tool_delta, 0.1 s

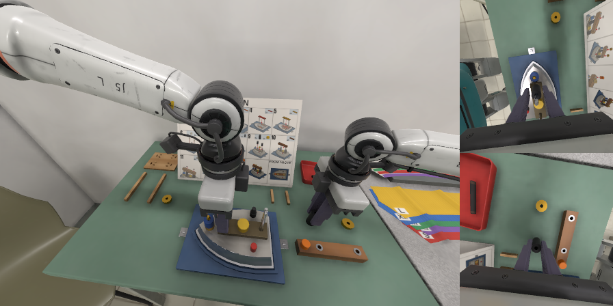R 238 407 223, 0 100 0, -11 0 -99, 23. L -13 338 180, 0 100 0, 11 0 99, 36. Base. Camera 444, 0 63 78, 100 0 0

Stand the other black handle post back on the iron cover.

R500500500500500500477 L500500500500500500501
